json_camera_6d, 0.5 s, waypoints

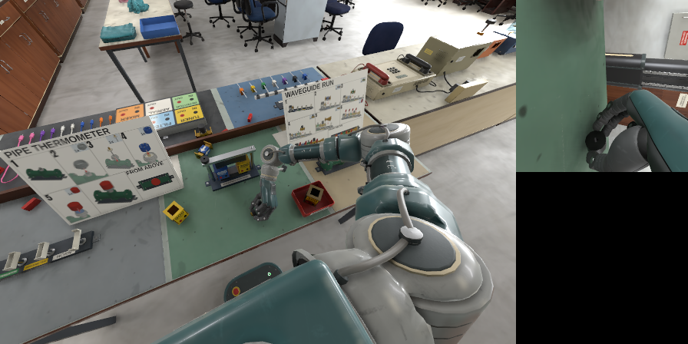R -9 152 651, -64 68 36, 51 73 -46, 26, tips 15 24 125, 24 65 126, 6 65 126, -10 40 66, -22 39 59. Base. Head -24 57. Camera 652, 0 -54 -84
{"arm": {"position": [-0.009, 0.152, 0.651], "rotation": [0.574, 0.113, 0.811, 0.508, 0.729, -0.460], "gripper": 0.026, "thumb": [0.015, 0.024, 0.125], "index": [0.024, 0.065, 0.126], "middle": [0.006, 0.065, 0.126], "ring": [-0.010, 0.040, 0.066], "little": [-0.022, 0.039, 0.059]}, "base": [0.000, 0.000, 0.000], "head": [-0.420, 1.000]}

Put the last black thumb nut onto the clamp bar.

{"arm": {"position": [-0.010, 0.143, 0.643], "rotation": [0.780, -0.165, 0.604, 0.509, 0.728, -0.459], "gripper": 0.007, "thumb": [0.016, 0.041, 0.120], "index": [0.023, 0.059, 0.123], "middle": [0.006, 0.057, 0.122], "ring": [-0.010, 0.040, 0.061], "little": [-0.020, 0.039, 0.055]}, "base": [0.000, 0.000, 0.000], "head": [-0.419, 1.000]}
